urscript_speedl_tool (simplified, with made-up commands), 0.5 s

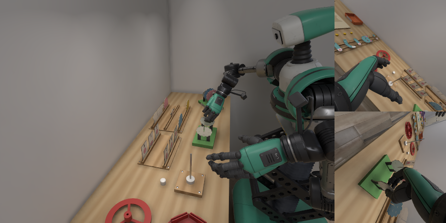R 192 483 846, -42 85 32, -33 18 -93, 3, tips 17 39 122, 21 57 122, 5 56 120, -10 40 66, -21 39 60. L 150 325 405, -38 45 80, 84 -20 51, 96, tips 15 12 123, 21 -106 124, 4 -106 125, -13 -107 122, -28 -104 102. Base. Camera 561, -2 45 89, 100 4 0

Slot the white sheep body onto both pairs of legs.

right: speedl(in_tool([0.000, 0.000, 0.000, 0.00, 0.00, 0.00]), a=5)
right: rq_move(207)
right: set_thumb([-0.006, -0.015, 0.003])
right: set_index([0.000, 0.010, 0.002])
right: set_middle([-0.002, 0.014, 0.006])
right: set_ring([0.000, 0.000, 0.000])
right: set_little([0.000, 0.000, 0.000])
left: speedl(in_tool([0.000, 0.000, 0.000, 0.00, 0.00, 0.00]), a=5)
left: rq_move(0)
left: set_thumb([0.000, 0.000, 0.000])
left: set_index([0.000, 0.000, 0.000])
left: set_middle([0.000, 0.000, 0.000])
left: set_ring([0.000, 0.000, 0.000])
left: set_little([0.000, 0.000, 0.000])
set_base([0.000, 0.000, 0.000])
